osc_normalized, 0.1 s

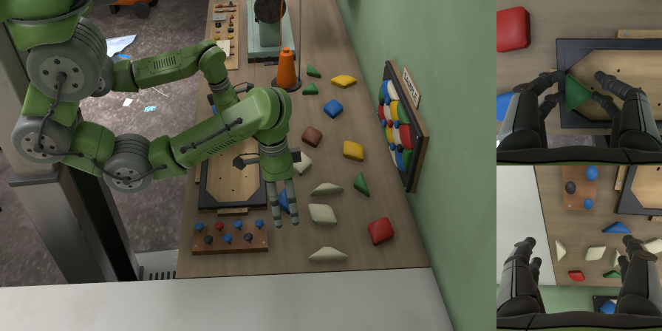R 439 -198 931, 10 0 -99, 0 100 0, 126, tips 18 -74 147, 18 74 147, -18 74 147, -18 -74 147. L 354 200 833, 24 -2 -97, -9 -100 0, 44, tips 18 30 147, 18 -30 147, -18 -29 147, -18 29 147. Base. Camera 352 -922 1704, 2 74 -68, 99 -8 -6

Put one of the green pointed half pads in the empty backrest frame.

[0.000, 0.000, 0.000, 0.000, 0.000, 0.000, -1.00, 0.000, 0.000, 0.000, 0.000, 0.000, 0.000, 0.000, 0.000, 0.000, 0.000, 0.000, 0.000, 0.001, 0.002, -0.010, -0.006, -0.010, 0.000, 0.27, 0.000, 0.000, 0.000, 0.000, 0.000, 0.000, 0.000, 0.000, 0.000, 0.000, 0.007, -0.002, 0.000, 0.000, 0.000]
